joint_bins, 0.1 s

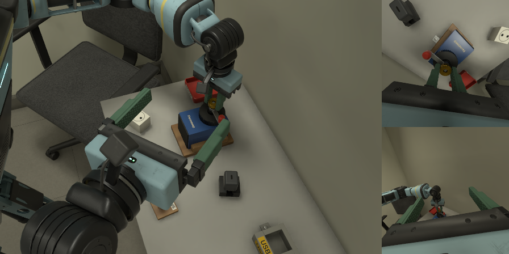R joints 72 36 -15 136 -111 64 12, 438 -103 496, 57 82 -7, 82 -56 12, 110. L joints 97 36 -79 88 -101 93 -84, 543 208 144, 1 0 -100, -72 69 0, 26. Torso joints 461. Base. Camera 417 -403 884, 7 58 -81, 100 -6 4

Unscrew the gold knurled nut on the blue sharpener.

128 128 128 128 128 128 128 255 126 128 131 128 127 130 173 29 128 128 128 128
